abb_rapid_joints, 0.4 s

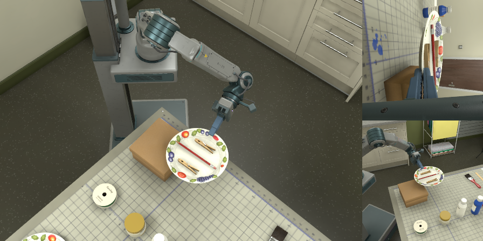R joints -95 -49 -126 109 -109 99 -133, 282 -522 133, -52 -79 -32, -18 -27 95, 2. Torso joints 546. Camera 141 -1155 1223, 3 53 -85, 100 -4 1
MoveAbsJ [-94.6,-48.9,-125.7,109.5,-108.8,98.8,-132.5], vmax, fine, tool0;
g_MoveTo 2.4;
Set_torso [546.4];

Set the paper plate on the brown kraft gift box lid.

MoveAbsJ [-87.5,-44.5,-124.5,120.5,-102.4,101.4,-123.7], vmax, fine, tool0;
g_MoveTo 0.2;
